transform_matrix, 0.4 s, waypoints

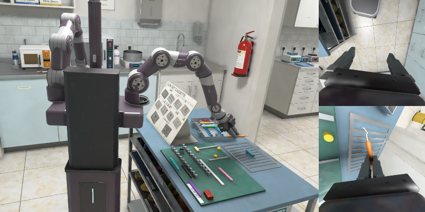R 73 -742 113, 1 -66 -76, 66 -56 50, 11. L 386 148 199, 0 0 -100, 0 100 0, 94. Base. Camera -1230 -185 776, 93 -9 -36, -7 -100 7
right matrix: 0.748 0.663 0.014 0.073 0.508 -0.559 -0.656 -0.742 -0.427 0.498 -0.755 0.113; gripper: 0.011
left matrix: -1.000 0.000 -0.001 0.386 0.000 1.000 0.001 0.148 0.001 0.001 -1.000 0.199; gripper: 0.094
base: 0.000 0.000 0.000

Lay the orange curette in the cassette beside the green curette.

right matrix: 0.617 0.785 0.061 0.123 0.686 -0.498 -0.530 -0.765 -0.386 0.369 -0.846 0.112; gripper: 0.000
left matrix: -1.000 0.000 -0.001 0.386 0.000 1.000 0.000 0.148 0.001 0.000 -1.000 0.199
